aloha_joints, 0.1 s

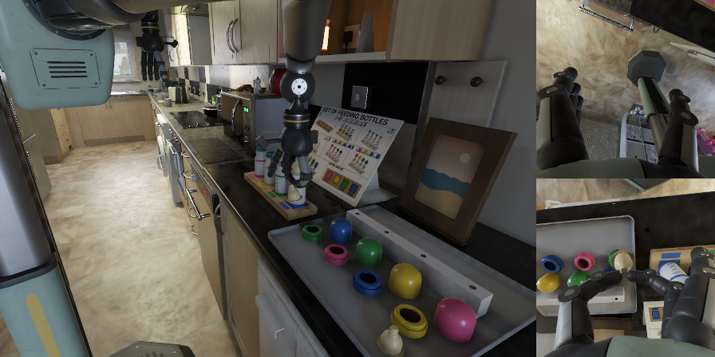R joints 97 64 -113 116 -74 -4 66, 436 -341 1061, -1 -1 -100, 26 97 -1, 5, tips 0 -14 129, 23 91 138, 0 9 130, -23 95 135. L joints 157 62 -133 135 -85 32 -116, 364 318 1300, 0 1 -100, 0 -100 -1, 126, tips 0 76 145, 23 -74 147, 0 -74 147, -23 -74 147. Torso joints 929. Base. Camera -18 -794 1331, 59 72 -37, 77 -63 0
[2.741, 1.074, -2.325, 2.363, -1.476, 0.562, -2.029, 1.00, 0.000, 0.076, 0.145, 0.023, -0.074, 0.147, 0.000, -0.074, 0.147, -0.023, -0.074, 0.147, 1.689, 1.113, -1.964, 2.020, -1.299, -0.077, 1.150, 0.04, 0.000, -0.014, 0.129, 0.023, 0.091, 0.138, 0.000, 0.009, 0.130, -0.023, 0.095, 0.135, 0.929, 0.000, 0.000, 0.000]

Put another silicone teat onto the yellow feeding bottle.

[2.739, 1.077, -2.327, 2.366, -1.473, 0.557, -2.028, 1.00, 0.000, 0.076, 0.145, 0.023, -0.074, 0.147, 0.000, -0.074, 0.147, -0.023, -0.074, 0.147, 1.737, 0.964, -1.982, 2.007, -1.291, -0.026, 1.282, 0.00, 0.000, -0.012, 0.128, 0.023, 0.090, 0.138, 0.000, 0.007, 0.129, -0.023, 0.096, 0.136, 0.930, 0.000, 0.000, 0.000]
